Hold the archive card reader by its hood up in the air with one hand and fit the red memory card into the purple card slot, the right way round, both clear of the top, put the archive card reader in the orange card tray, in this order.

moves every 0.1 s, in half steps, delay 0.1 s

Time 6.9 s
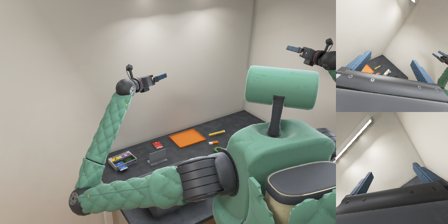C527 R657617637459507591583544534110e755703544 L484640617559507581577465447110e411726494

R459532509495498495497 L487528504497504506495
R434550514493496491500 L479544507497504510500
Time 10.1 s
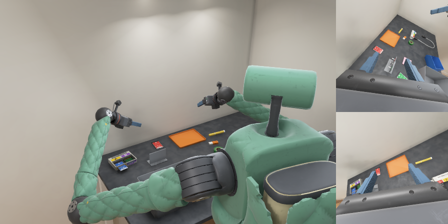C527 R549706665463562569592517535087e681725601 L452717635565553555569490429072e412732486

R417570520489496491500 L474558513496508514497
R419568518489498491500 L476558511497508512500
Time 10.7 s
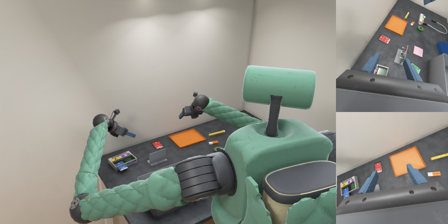C527 R522728672468573561592510537079e655729605 L443736639561563547565495424066e413732490

R417568520489496491497 L472558513497506512500
R419568518491496491500e398506497 L472554515497506512500
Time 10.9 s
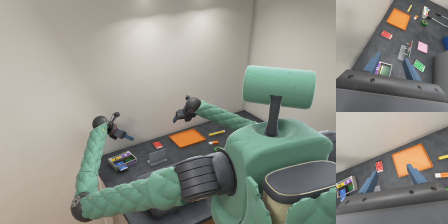C527 R513736674470576557592507538079e645729606 L440743641559567545563496422062e414732492

R423570519491496491500 L474554515497506512496
R425578517491496491500 L472554517497504510500
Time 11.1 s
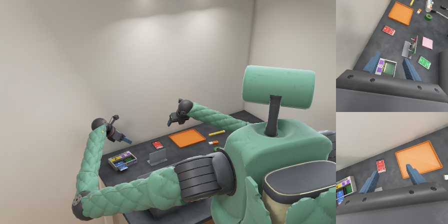C527 R504743676472580554592505539076e636729606 L437749642558569543561497421062e415732494

R433580518493498491500 L470554516497504510500
R440588515493498493500 L470552516497504510500
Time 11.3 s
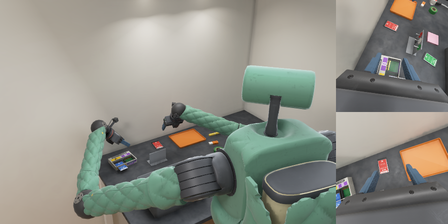C527 R496751678475582551591503540076e627729606 L434755644556572541560498420058e416732496

R446590511493498493497 L470550516497504508500e526506548
R461576509495498495497 L474542513497504506500
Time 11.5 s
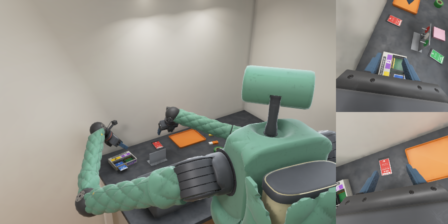C527 R488763680477585548591501541076e615730603 L430762647554575538558499419058e418732501

R471558506497498496500 L483532510497502506500
R485530504 L491514505
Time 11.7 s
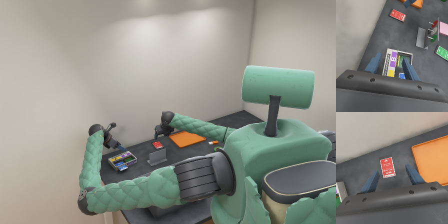C527 R484770681479586546591500542073e612731603 L428766648554575537557499418058e419733502

R496508500
hold
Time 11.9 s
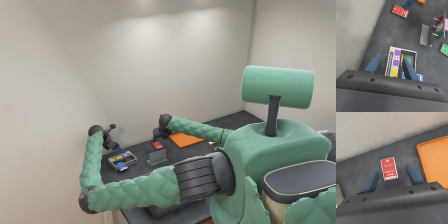C527 R482774682480587545591499542073e609731602 L426769649553576536557499418058e419732503

hold
hold
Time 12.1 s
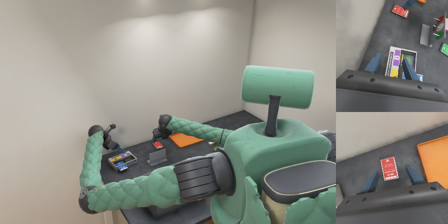C527 R482774682479587545591499542073e609731602 L426768649553577537557500418058e419732503

hold
hold
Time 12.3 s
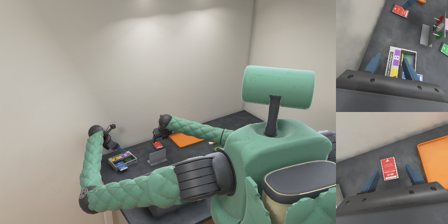C527 R482774682479587545591499542073e609731602 L426769649553577537557500418058e419732503

hold
R504492499 L504492499
R506492497 L504490497
